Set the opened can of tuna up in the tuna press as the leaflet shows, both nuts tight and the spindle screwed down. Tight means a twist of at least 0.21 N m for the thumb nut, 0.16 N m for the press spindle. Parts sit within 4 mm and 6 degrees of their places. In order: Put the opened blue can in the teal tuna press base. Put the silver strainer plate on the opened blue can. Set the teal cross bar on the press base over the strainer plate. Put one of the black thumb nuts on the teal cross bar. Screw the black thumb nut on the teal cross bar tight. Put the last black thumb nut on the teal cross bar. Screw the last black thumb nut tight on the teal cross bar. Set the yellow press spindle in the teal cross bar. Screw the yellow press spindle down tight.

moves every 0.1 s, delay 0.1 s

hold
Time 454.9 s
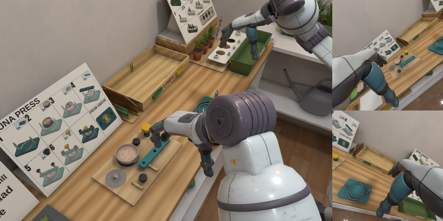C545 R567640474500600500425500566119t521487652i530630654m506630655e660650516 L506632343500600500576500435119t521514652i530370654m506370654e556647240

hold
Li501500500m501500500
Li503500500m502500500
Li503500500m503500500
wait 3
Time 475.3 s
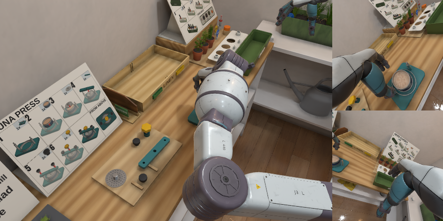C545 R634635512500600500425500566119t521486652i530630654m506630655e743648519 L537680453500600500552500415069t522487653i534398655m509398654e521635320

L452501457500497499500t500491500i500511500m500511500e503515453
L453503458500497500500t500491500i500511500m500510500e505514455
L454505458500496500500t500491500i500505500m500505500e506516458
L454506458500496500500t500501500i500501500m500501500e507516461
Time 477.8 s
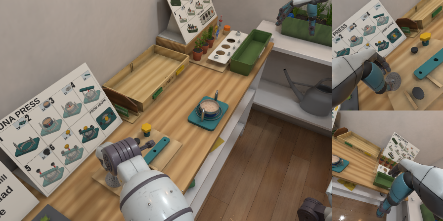C545 R634635512500600500425500566119t521486652i530630654m506630655e743648519 L450699375500600501570500428036t521470653i534414655m509414654e535660264

L500516499t500490500i500510500m500510500
L500513500t500490500m500510500
L499508500t500495500i500505500m500505500
Lt500497500i500504500m500501500
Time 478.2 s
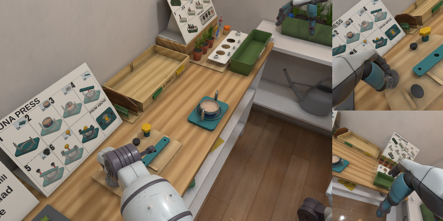C545 R634635512500600500425500566119t521486652i530630654m506630655e743648519 L450705374500600501570500428015t522460653i534425655m509425655e535661263

L500501500i500502499m500502499
Lt501492497i499504498m500505498
Lt501490497
Lt501490497i499504499m499505498
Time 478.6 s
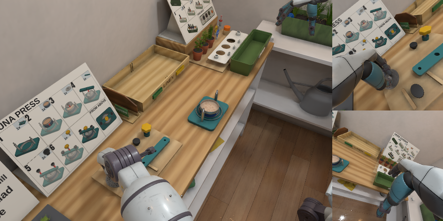C545 R634635512500600500425500566119t521486652i530630654m506630655e743648519 L450706374500600501570500428010t522458653i534428654m509427654e535661263

Lt501488496i499505498m499506497
L500498500t501487496i499506498m499507497
L500491500t501486496i499507498
L502481502m500507497
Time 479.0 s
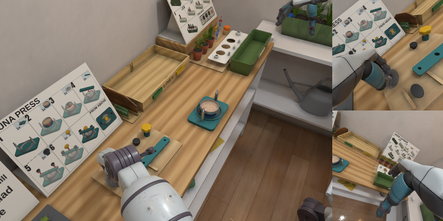C545 R634635512500600500425500566119t521486652i530630654m506630655e743648519 L450706374500600501570500428007t522456652i533428654m508428654e535661263

L511468510t501485495i498508497m500507497
L522459520
L534464531t501484495i498509497m500508497e495486511
L542478539499501500500t501485495e494488512
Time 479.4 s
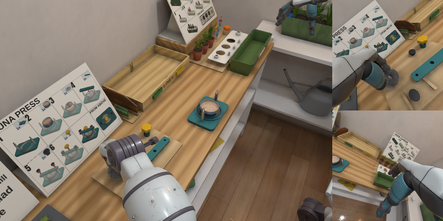C545 R634635512500600500425500566119t521486652i530630654m506630655e743648519 L454695378500600501570501428007t522455652i533428654m509429654e534659264

L546486542e493490514
L546489542t501486495i499508497m499507497e492489517
L546489542t501487496i499507498e492487518
L546489542t500488496m500506497e491487521
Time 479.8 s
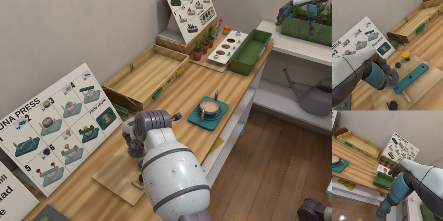C545 R634635512500600500425500566119t521486652i530630654m506630655e743648519 L472688394500600500569500428006t522455652i534428654m509429654e532655270

L546489542t500489496e490485526
L546489542i498506498m500505498e490484528
L546489542t500490497e490484531
L546489542500501499500e490484534
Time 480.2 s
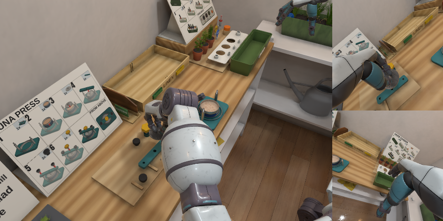C545 R634635512500600500425500566119t521486652i530630654m506630655e743648519 L491683412500600500569500428007t522456652i534428654m509429654e528648280

L547489542e491482536
L547490542e492481539
L547492542e493482541
L546494542e494483544
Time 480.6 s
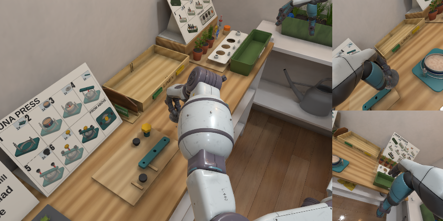C545 R634635512500600500425500566119t521486652i530630654m506630655e743648519 L510679429500600500569500427007t521456652i533428654m509429654e524641295

L547496543500501500500e496481545
L547500542e498482548
L546506541e499486549
L542513539e499493548
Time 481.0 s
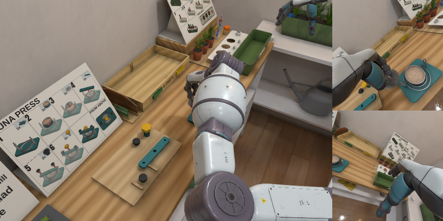C545 R634635512500600500425500566119t521486652i530630654m506630655e743648519 L530678446500600500568500427007t521456652i533428654m509429654e522634314

L532524529e499500538
L520532517e497508522
L509530507e497510511
L502523502
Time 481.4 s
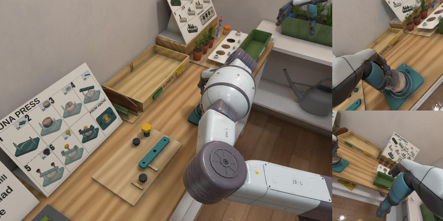C545 R635635512500600500425500566119t521486652i530630654m506630655e743648519 L543687459500600500568500427007t521456652i533428654m509429654e522633330

L500513500
hold
hold
hold
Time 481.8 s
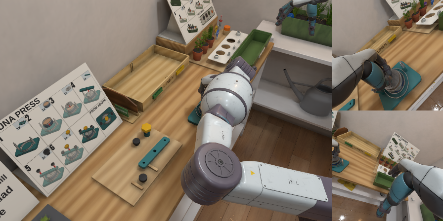C545 R634635512500600500425500566119t521486652i530630654m506630655e743648519 L544693460500600500568500427007t521456652i533428654m509429654e521636331

L500500499
L501501499502500501500
L501503498504500501500
L501504499
